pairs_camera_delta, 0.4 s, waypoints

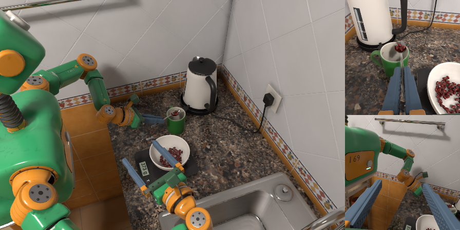R -79 101 684, -59 -54 60, 80 -46 38, 80. L -49 19 1038, 77 9 63, 48 56 -67, 6. Camera 895, -1 -68 -74

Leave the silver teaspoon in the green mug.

R: position x=+0 y=+0 z=+0 rotation rx=+0.0 ry=+0.0 rz=-0.1 | L: position x=+10 y=-5 z=+0 rotation rx=-19.2 ry=-13.0 rz=-4.0 grip=-1
